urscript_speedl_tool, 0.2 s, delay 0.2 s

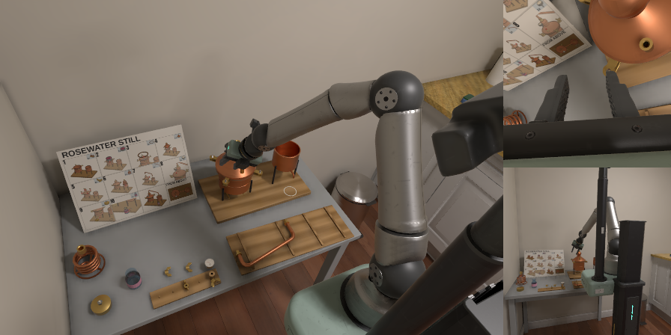R -8 764 782, -43 83 35, 90 41 14, 40. Base. Camera 1038, 6 70 71, 100 -9 0

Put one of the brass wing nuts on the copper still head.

speedl(in_tool([-0.214, 0.023, 0.097, -0.07, -0.36, 1.09]), a=5)
rq_move(162)
set_base([0.000, 0.000, 0.00])
